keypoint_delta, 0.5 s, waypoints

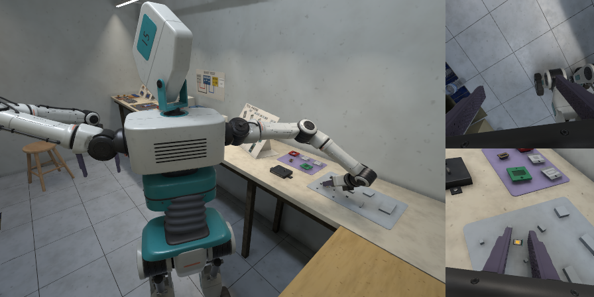R 566 622 933, -9 64 76, 99 -1 12, 30. L -548 532 859, 0 100 0, 95 0 32, 128. Base. Camera 1446, 1 42 91, 100 -2 0

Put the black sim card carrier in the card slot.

R499505499 L500500500 B500500500
